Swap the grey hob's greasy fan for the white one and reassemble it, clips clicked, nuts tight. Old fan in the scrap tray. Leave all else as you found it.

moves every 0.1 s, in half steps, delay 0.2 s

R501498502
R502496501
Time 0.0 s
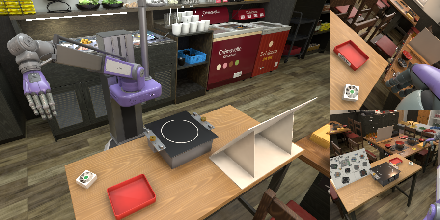C533 R394595406500600500556500417093t515490622i521603619m504605623r487605619l472601598e384556447

R500488500e501490498
R500478500e498478499
R499468502e499468502
R501458502e499460502
R501450502e500452500
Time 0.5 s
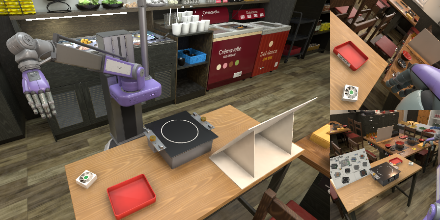C533 R394593406500600500556500417093t515490622i521603619m504605623r487605619l472601598e384554447

R501444502e500446500
R502446501e500448500
R500458500e498458499
R500456500e498456499
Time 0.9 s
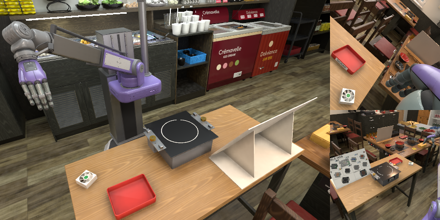C533 R394582406500600500556500417093t515490622i521603619m504605623r487605619l472601598e384542447

R499452502e502452501
R501450502e502452501
R501456502e500458500
R501456502e500456500
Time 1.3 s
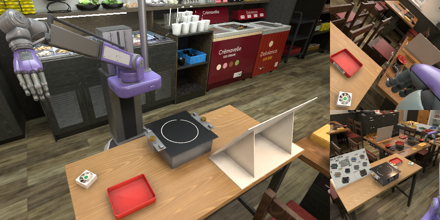C533 R393575406500600500556500417093t515490622i521603619m504605623r487605619l472601598e383536447

R501452502e500454500
R502446501e500448500
R502448501e498450499
R500450500e499452498
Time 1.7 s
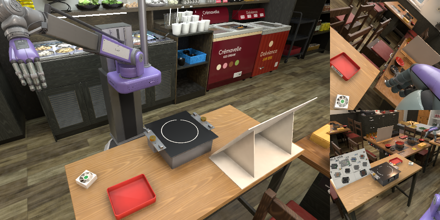C533 R394566406500600500556500417093t515490622i521603619m504605623r487605619l472601598e384527447

R499452502e500452500
R499448502e500450500
R501452502e500454500
R501452502e500454500
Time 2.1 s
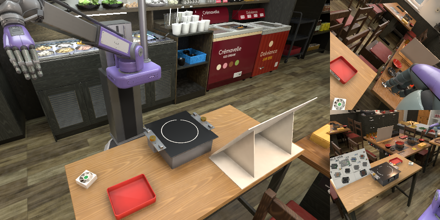C533 R393555406500600500556500417093t515490622i521603619m504605623r487605619l472601598e384515447

R501450502e500452500
R502446501e500448500
R502454501e500454500
R502456501e500456500
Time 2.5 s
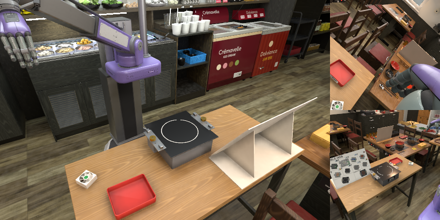C533 R394546406500600500556500417093t515490622i521603619m504605623r487605619l472601598e384506447

R499460502e499458502
R499464502e498466499
R499476502
hold
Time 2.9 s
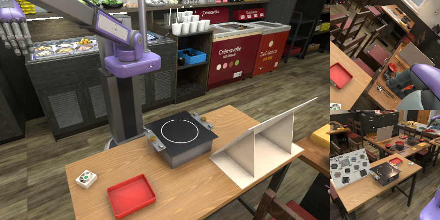C533 R393537406500600500556500417093t515490622i521603619m504605623r487605619l472601598e384498447

hold
hold
hold
hold
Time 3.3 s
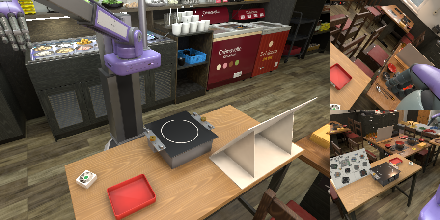C533 R393536406500600500556500417093t515490622i521603619m504605623r487605619l472601598e383497447

Ri498500500m500490501r500496501
Ri496500500m500468497r500473503l501488505
Ri495500500m501444480r501446490l504462505
Rm502448469r503439468l508441489
Rm502468473r504455457l509447470
Rr502480472l506470471
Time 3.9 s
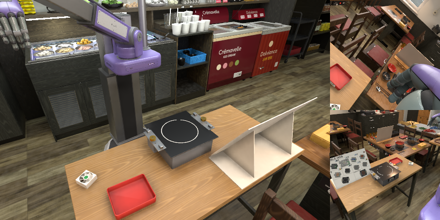C533 R393536406500600500556500417082t515490622i518603619m504571619r487576622l473586604e383497447

Rm501495492r501495490l503491484
Rm500496493r500499497l502498495
R512504503t500503500i500498501r500499495l502499495
R533520508500504500500t500506500i499495502r500499495
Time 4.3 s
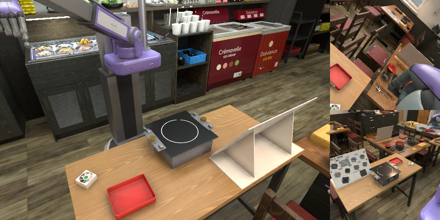C533 R393536406500600500556500417066t515490622i516603619m506538590r491532583l480533576e383497447

R557540510500508500500t500509500i499492502
R579556515500510500500t500510500i500490503
R591564518500512500500t500511500i500490502
R594568519500512500500t500511500i500492502
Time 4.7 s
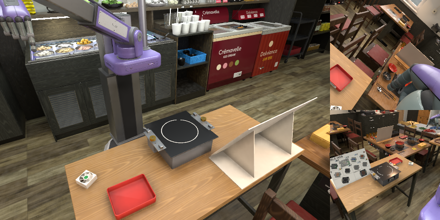C533 R399539407500600500554500416056t515496622i515598620m506536587r491531578l481532571e389500449

R595570517500512500500t500510500i500492501
R593568516500512500500t500508500i500491501
R593568516500512500500t500506500i500490501
R593568518498512499500t500505500
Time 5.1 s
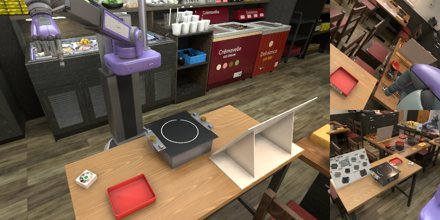C533 R419554410500600500547500412035t515510622i515586623m506536586r491531578l481532571e410515456

R593568518498512499500t500505500
R593568518500512500500t500505500i500496500
R595568517500512500500t500499500i500504500
R595568517500512500500t501516496i501482497m500499498r500499497l501500498
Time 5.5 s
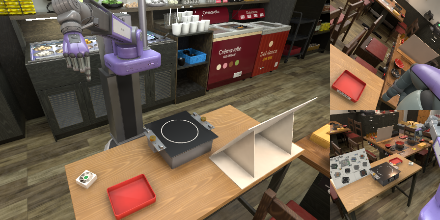C533 R434566413500600500540500408025t515516622i516577623m506536586r491531578l481532571e423525460

R593568516500512500500t500498500i500496500m500501500r500500499l501500500
R591568516500512500500t500499500m500501501
R593568518500512500500t499497501i499506500r500501501
R593568518498510499500
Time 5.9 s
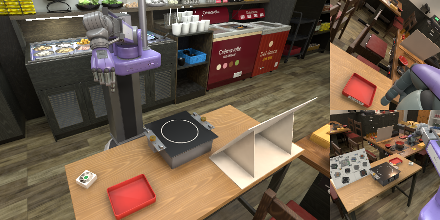C533 R453580416500600500532500405011t516525621i516567623m506536585r491531577l481532570e440536465

R593568518498512499500
R591568516500512500500
R587564517500512500500
R573554513500508500500
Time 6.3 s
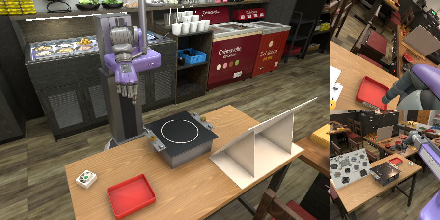C533 R471593419500600500525500403018t515522622i515573623m506537587r491532578l481532571e456548469

R553538511499506498500
R527520506
hold
R498498501500500500500
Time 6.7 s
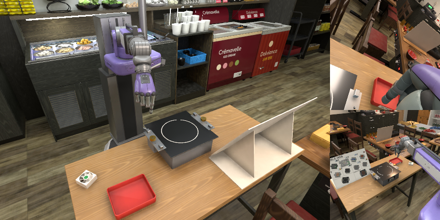C533 R485605421499600500518500402017t515522622i515573623m506537587r491532578l481532571e470557472

hold
R498498499500502500500
R499504498500516500500
R499510496500538500500
R499518496500558500500
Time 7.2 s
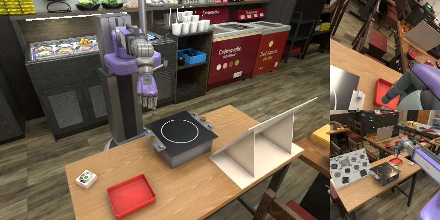C533 R487605421500600500517500402017t515522622i515573623m506537587r491532578l481532571e471558472

R500520494500572500500
R500522492499580502500
R500522492499582502500
R500524492499582502500
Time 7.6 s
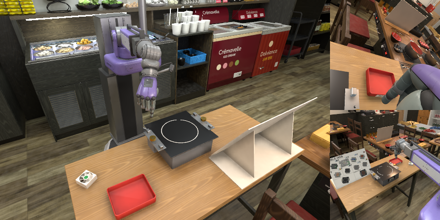C533 R486608420500600500484500401017t515522622i515573623m506537587r491532578l481532571e478560472

R500524492500582500500
R501522490500582500500
R500522492499582502500
R500524492501582502500
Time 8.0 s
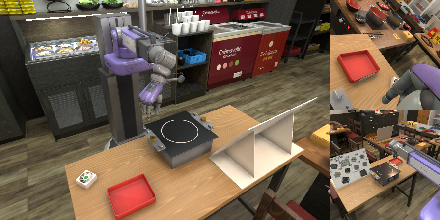C533 R487613419500600500435500424017t515522622i515573623m506537587r491532578l481532571e491564465

R500524492502582501500
R498522491502582501500
R498522491500582500500
R498524491502582501500
